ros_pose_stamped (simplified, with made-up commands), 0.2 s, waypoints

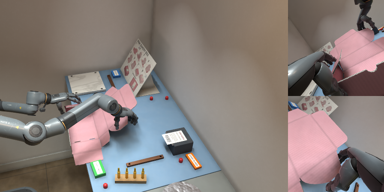R 776 -128 978, 0 0 -100, 93 36 0, 73, tips 17 2 124, 28 92 124, 6 91 124, -17 92 121. L 529 132 936, 52 -1 -86, -85 -16 -51, 96, tips 18 10 122, 29 -106 123, 6 -107 125, -18 -107 121. Base. Camera 467 -1267 2059, 27 75 -60, 95 -31 4
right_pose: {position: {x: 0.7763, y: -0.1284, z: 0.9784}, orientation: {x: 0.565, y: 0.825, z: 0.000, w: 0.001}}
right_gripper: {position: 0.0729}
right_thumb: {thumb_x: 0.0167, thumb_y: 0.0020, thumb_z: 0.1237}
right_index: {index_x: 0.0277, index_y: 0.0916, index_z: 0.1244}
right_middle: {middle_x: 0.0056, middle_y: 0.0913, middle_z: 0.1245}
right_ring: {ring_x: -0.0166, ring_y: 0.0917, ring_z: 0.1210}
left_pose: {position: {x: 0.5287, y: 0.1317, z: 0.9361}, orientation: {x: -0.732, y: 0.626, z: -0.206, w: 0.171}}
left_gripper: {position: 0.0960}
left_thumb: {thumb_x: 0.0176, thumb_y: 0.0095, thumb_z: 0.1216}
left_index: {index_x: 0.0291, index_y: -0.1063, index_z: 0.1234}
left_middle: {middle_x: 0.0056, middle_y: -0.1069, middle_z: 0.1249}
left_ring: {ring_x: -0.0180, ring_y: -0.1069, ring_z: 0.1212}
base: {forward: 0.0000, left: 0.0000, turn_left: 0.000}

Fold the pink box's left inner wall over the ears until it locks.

right_pose: {position: {x: 0.7512, y: -0.1246, z: 0.9930}, orientation: {x: 0.606, y: 0.795, z: 0.002, w: 0.003}}
right_gripper: {position: 0.0731}
right_thumb: {thumb_x: 0.0168, thumb_y: 0.0020, thumb_z: 0.1237}
right_index: {index_x: 0.0273, index_y: 0.0917, index_z: 0.1244}
right_middle: {middle_x: 0.0056, middle_y: 0.0915, middle_z: 0.1245}
right_ring: {ring_x: -0.0170, ring_y: 0.0915, ring_z: 0.1210}
left_pose: {position: {x: 0.5286, y: 0.1321, z: 0.9348}, orientation: {x: -0.733, y: 0.627, z: -0.204, w: 0.169}}
left_gripper: {position: 0.0846}
left_thumb: {thumb_x: 0.0182, thumb_y: 0.0077, thumb_z: 0.1226}
left_index: {index_x: 0.0281, index_y: -0.1006, index_z: 0.1252}
left_middle: {middle_x: 0.0056, middle_y: -0.1071, middle_z: 0.1249}
left_ring: {ring_x: -0.0177, ring_y: -0.1069, ring_z: 0.1213}
